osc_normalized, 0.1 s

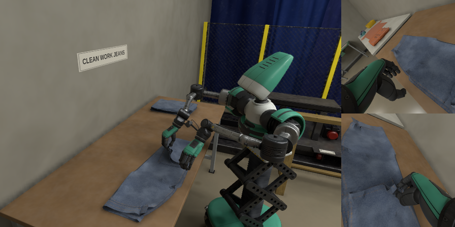R 561 -126 885, -7 6 -100, 100 6 -6, 0, tips 16 50 120, 20 60 126, 4 54 124, -13 52 122, -27 54 109. L 547 117 933, 5 -7 -100, -88 -47 -1, 48, tips 15 -16 124, 21 -78 125, 4 -79 125, -12 -78 122, -28 -81 109. Base. Camera 949 1022 1620, -29 -87 -39, -95 30 4

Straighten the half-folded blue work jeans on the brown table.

[0.038, 0.009, -0.019, -0.001, 0.026, -0.044, 1.00, 0.000, 0.000, 0.000, 0.000, 0.000, 0.000, 0.000, 0.000, 0.000, 0.000, 0.000, 0.000, 0.000, 0.000, 0.000, 0.000, 0.000, 0.000, 0.000, 0.000, 0.000, 0.00, 0.000, 0.000, 0.000, 0.000, 0.000, 0.000, 0.000, 0.000, 0.000, 0.000, 0.000, 0.000, 0.000, 0.000, 0.000, 0.000, 0.000, 0.000]
